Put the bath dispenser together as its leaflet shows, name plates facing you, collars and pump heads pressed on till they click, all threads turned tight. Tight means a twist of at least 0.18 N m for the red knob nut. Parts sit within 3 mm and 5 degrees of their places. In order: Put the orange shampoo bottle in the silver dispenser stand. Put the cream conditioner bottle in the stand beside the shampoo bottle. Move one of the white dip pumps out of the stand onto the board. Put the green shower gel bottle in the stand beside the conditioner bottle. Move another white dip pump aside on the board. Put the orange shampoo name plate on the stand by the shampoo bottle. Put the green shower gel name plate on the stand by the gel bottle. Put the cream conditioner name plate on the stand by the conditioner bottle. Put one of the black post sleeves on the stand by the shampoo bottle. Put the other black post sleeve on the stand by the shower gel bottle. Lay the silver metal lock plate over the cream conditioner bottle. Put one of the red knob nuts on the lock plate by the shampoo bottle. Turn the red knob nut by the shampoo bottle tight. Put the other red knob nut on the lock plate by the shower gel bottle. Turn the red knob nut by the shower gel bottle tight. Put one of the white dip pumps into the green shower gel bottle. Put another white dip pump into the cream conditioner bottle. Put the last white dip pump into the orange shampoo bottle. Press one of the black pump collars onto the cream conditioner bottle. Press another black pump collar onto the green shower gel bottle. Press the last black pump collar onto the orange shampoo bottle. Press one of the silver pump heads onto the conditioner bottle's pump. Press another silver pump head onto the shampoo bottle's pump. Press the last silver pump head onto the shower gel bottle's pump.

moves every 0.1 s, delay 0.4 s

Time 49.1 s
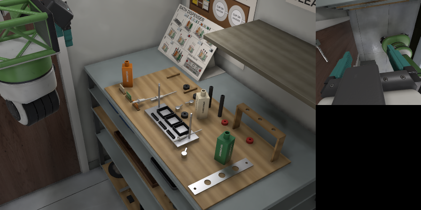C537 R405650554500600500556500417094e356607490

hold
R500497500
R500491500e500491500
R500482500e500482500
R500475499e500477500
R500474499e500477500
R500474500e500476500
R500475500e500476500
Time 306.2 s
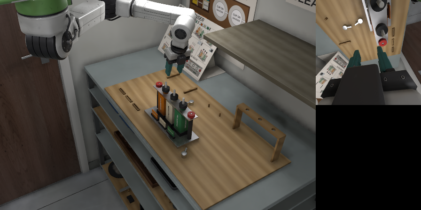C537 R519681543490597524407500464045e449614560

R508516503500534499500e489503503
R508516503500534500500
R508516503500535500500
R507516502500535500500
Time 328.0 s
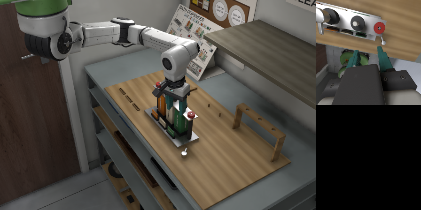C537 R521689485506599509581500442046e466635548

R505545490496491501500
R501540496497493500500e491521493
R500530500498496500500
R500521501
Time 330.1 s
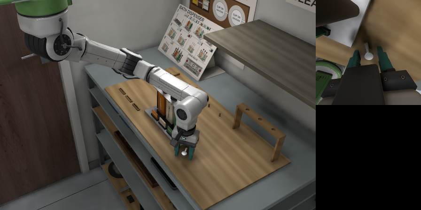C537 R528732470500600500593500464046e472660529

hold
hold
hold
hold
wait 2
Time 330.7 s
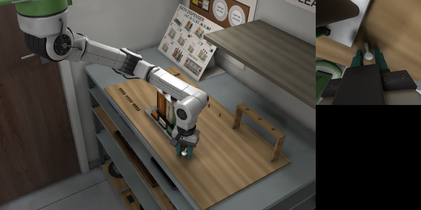C537 R528732470500600500593500464028e472660529

R500494500
R500487500500501500500
R500478500500507500500
R499473499500514500500
R500474499500522500500e509480508
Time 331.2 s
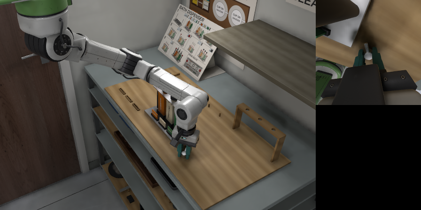C537 R528732470500600500593500464022e472660529

R500478500500529500500e510477508
R500481500500532500500
R500481500500533501500
R500481501500533501500
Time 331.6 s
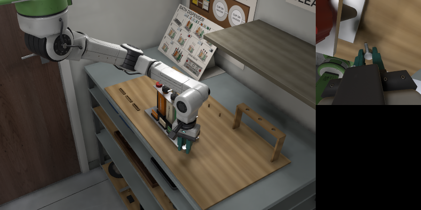C537 R528722470500600500587500451022e473656531

R500481501500533500500
R500481502500533500500e506479506
R500481503500532500500e506477506
R499482504500532500500
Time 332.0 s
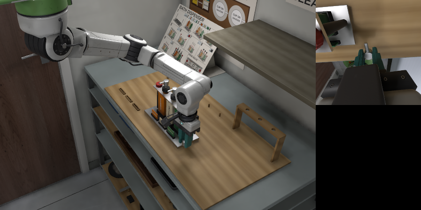C537 R528714470500600500556500417022e477648534

R499482505500533500500
R500482507500533501500
R500482508500533501500
R500484509500532500500e500482506
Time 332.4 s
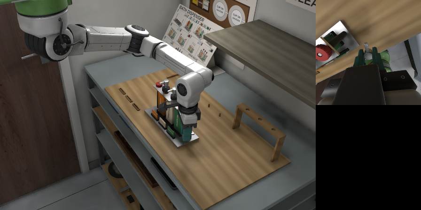C537 R528706471500600500511500401022e479639536

R500484510500532500500e498481508
R500484511500533500500e497482508
R500485511500533500500e496485507
R499486512500533500500e494486508
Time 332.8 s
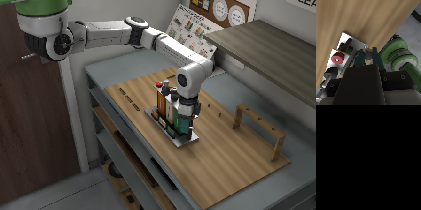C537 R528699474500600500464500407022e479632539

R499487513500533500500e494484508
R500488514501533500500e493485509
R500488515501532500500
R500488515500532500500
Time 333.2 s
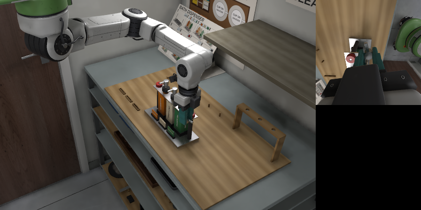C537 R528693478500600500425500434022e478625543

R499489515500533500500
R499489516500533500500
R500489516500533500500e491488507
R500489516500533500500e491487507
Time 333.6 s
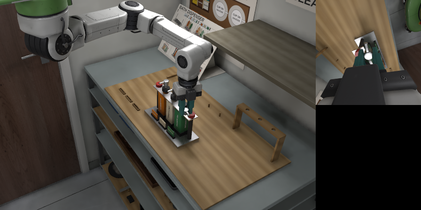C537 R528688484500600501403500476022e475619546

R500490515500533500500
R500491516500533500500
R500491517500533500500
R499493518500533500500e491493505
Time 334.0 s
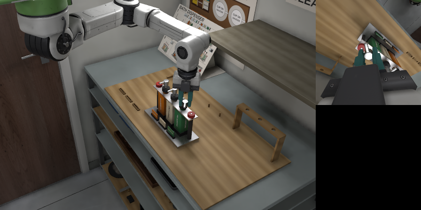C537 R528683491501600500403500523022e471615550

R499496518500531500500e491493505
R499503515500524500500
R500510511500515500500
R500509505500507500500
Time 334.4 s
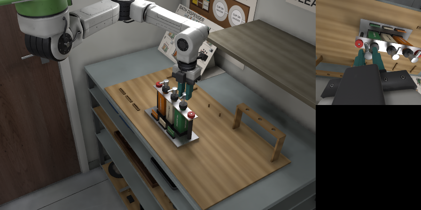C537 R528679498501600500425501566022e467612552

hold
hold
hold
R499504500
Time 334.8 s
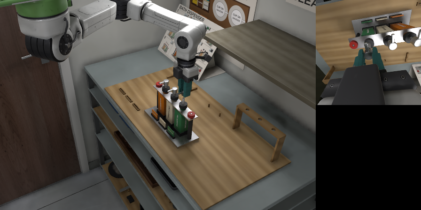C537 R528681504500600499448501585022e463611554

R499509500
R499511500
R500509500
R500505500
hold
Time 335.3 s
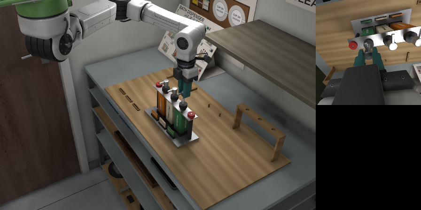C537 R527682504500600500449501586022e463612555

hold
R500506500
R500511500
R500512500
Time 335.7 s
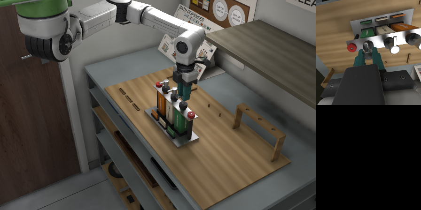C537 R527686504500600499448501586022e463614554

R499512500
hold
hold
hold
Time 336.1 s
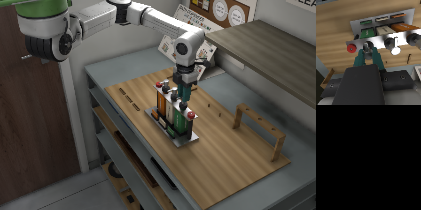C537 R527687504500600499448501586022e463615554

R500502500
R500498500
R500497500
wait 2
R500499500
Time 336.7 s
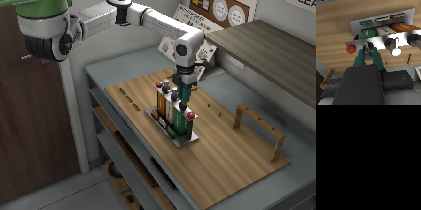C537 R527688504500600500449501586022e463616554

R500500500500500500516
R500501500
hold
hold
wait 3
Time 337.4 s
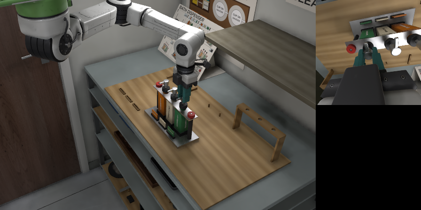C537 R527688504500600499448501586022e463616554

hold
R499490500
R499481499500500500540e500485501
R498474493500500500540
R497472486500500500540
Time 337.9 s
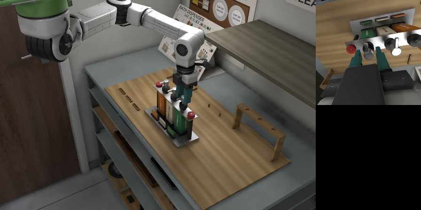C537 R527688504500600499449501586038e463616554

R495470477500500500540
R494469472500500500540
R493471472500500500538
R494475477e511482492
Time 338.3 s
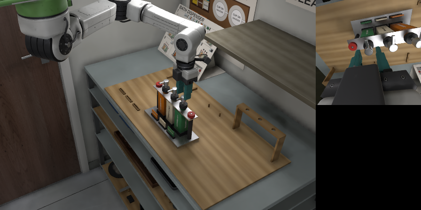C537 R527682503500600499448501586038e463612554

R495481482e509485493
R497486487e507490494
R498492493e504498497
Re501499499
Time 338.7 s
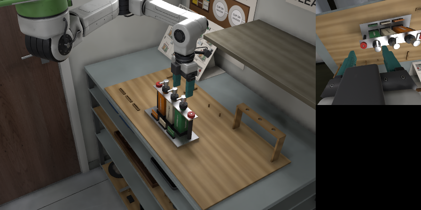C537 R525669493501600500448501586074e467605552

hold
hold
hold
R500500500
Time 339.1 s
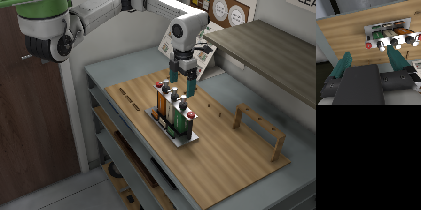C537 R523663487501600500448501586094e470601550

hold
hold
hold
hold
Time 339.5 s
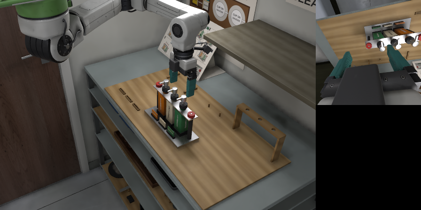C537 R523663487501600500448501586094e470601550

hold
hold
hold
hold
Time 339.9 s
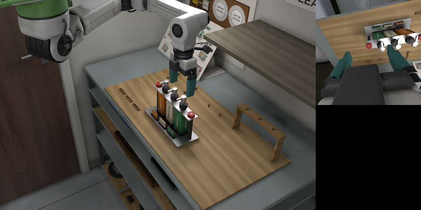C537 R523663487501600499448501586094e470601550

hold
hold
hold
hold
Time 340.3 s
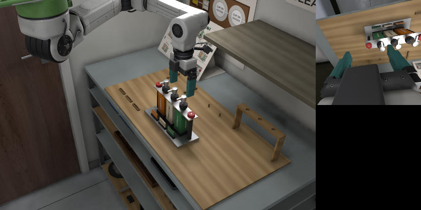C537 R523663487501600499448501586094e470601550

done
